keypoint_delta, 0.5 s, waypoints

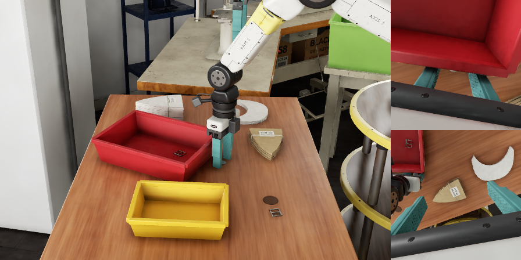R 132 443 1506, 0 100 0, 20 0 98, 110. L 84 765 1326, 0 100 0, 52 0 85, 49. Camera 777, 0 45 89, 100 -1 0

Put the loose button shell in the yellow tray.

R500500500 L499501500476499459526499542
